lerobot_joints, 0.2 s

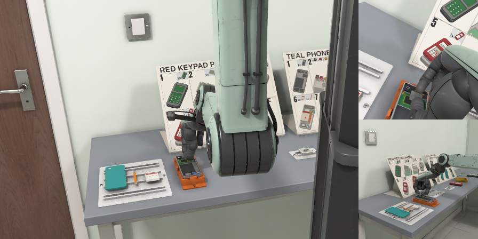R joints 72 -11 101 14 -51 -5, 278 -387 842, 19 3 -98, 36 -93 4, 3, tips 22 39 129, 24 69 131, 8 52 82, -13 50 73. Torso joints 790. Base. Camera 8 562 1350, 27 -89 -37, -96 -26 -6
{"j1.pos": 72.0, "j2.pos": -10.9, "j3.pos": 100.7, "j4.pos": 13.6, "j5.pos": -51.0, "j6.pos": -4.6, "grip.pos": 3, "thumb_x.pos": 22.0, "thumb_y.pos": 38.6, "thumb_z.pos": 128.9, "index_x.pos": 24.2, "index_y.pos": 69.1, "index_z.pos": 131.5, "middle_x.pos": 7.9, "middle_y.pos": 52.5, "middle_z.pos": 82.4, "ring_x.pos": -13.1, "ring_y.pos": 49.7, "ring_z.pos": 73.4, "t1.pos": 789.6, "forward.pos": 0.0, "left.pos": 0.0, "turn_left.pos": 0.0}

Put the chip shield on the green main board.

{"j1.pos": 71.1, "j2.pos": -11.4, "j3.pos": 99.9, "j4.pos": 13.4, "j5.pos": -49.3, "j6.pos": -3.8, "grip.pos": 0, "thumb_x.pos": 22.3, "thumb_y.pos": 41.6, "thumb_z.pos": 127.7, "index_x.pos": 24.5, "index_y.pos": 66.3, "index_z.pos": 130.2, "middle_x.pos": 7.8, "middle_y.pos": 52.5, "middle_z.pos": 82.3, "ring_x.pos": -13.1, "ring_y.pos": 49.8, "ring_z.pos": 73.3, "t1.pos": 789.6, "forward.pos": 0.1, "left.pos": 0.0, "turn_left.pos": 0.0}
